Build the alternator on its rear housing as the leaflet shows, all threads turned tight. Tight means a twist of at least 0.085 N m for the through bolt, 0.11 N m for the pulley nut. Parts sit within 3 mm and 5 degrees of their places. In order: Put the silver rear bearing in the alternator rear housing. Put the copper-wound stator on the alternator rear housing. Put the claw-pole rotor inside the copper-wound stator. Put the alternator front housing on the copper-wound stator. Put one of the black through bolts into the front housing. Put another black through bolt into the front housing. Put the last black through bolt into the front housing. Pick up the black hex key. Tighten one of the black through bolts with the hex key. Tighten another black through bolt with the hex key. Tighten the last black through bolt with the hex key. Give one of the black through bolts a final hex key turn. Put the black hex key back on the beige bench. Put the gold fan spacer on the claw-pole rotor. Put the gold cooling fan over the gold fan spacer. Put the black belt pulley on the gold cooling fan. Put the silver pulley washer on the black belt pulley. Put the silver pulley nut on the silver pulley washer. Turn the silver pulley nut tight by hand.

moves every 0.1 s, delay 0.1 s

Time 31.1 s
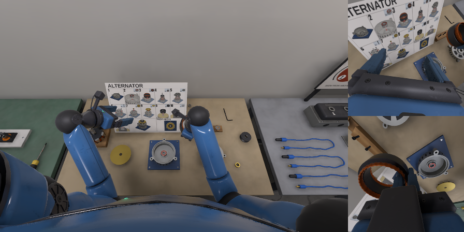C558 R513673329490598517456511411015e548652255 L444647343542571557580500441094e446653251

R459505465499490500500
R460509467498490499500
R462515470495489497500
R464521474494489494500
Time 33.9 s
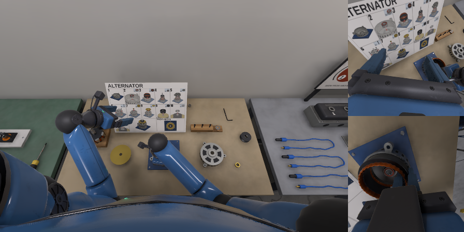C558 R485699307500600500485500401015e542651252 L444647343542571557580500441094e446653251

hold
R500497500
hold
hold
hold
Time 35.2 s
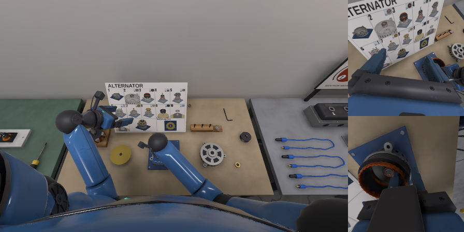C558 R485699307500600500485500401030e542651252 L444647344542571557580500441094e446653251

R500488499 L489500500500500500460
R501476499501501500500 L476501500500500500460
R505467502503503503500 L463502500499501501460
R511462504505506506500 L454504500
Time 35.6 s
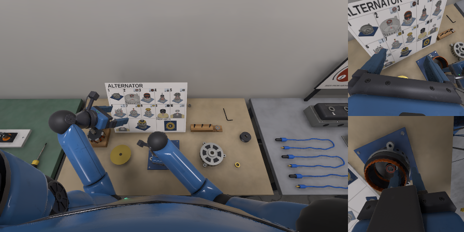C558 R485692307499600501483501401030e541651252 L437648343542571557580500440085e444653253

R522463507506509508500 L451506501499501501466
R534467511507511510500 L451508501
R541472513507513510500 L451510501500500502500
R544476513506513509500 L452513501
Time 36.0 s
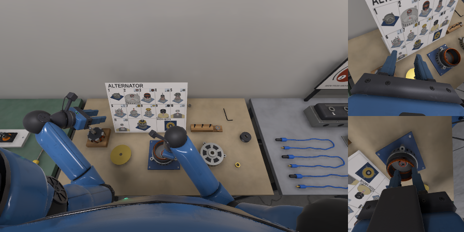C558 R497676311487598512469508405030e548653247 L415651344542572555579500439044e436652260

R546478513505513508500 L455520501499500502500
R546480513505513508500 L459526500498502501500
R547481514506513508500 L469530500497502501500
R547482515506513508500 L481531500498501501500
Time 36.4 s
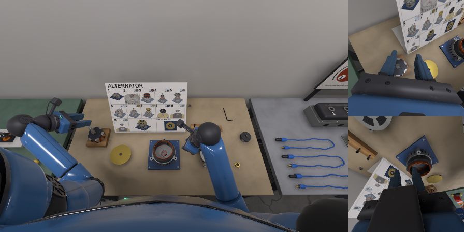C558 R520666317476594526447510416030e555653238 L394663344543573553578500437044e426649265

R548482515507513509500 L492522500
R549483514507513510500 L499512500
R549483515507513509500 L501505500
R549484515507514509500
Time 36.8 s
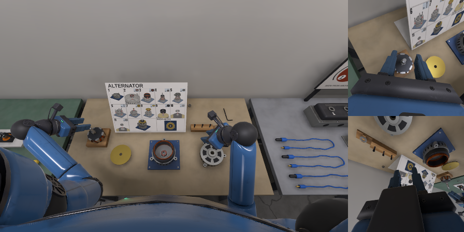C558 R538659323469587538432508427030e555653235 L392669344543574552578500437044e426649265

R549484515507514509500
R549484515507513509500
R547485515507512509500 L500500500
R544487514506512508500
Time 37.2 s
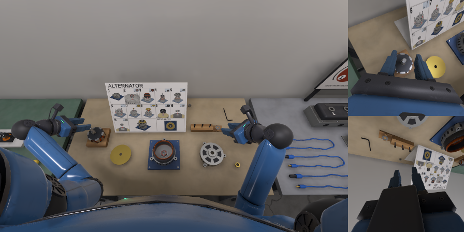C558 R560651329467577554418504443030e554653237 L392670344542574552578500437044e426649265

R535490511505509506500
R522494506503506504500
R510497503502503502500
hold
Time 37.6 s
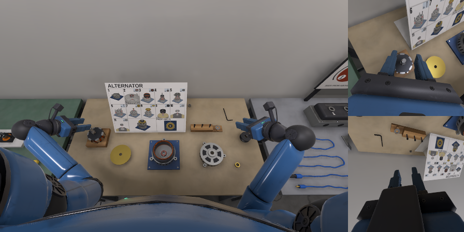C558 R572648333467571562412500453030e556653242 L392669344542574552578500437044e426649265

R500500500
hold
hold
hold
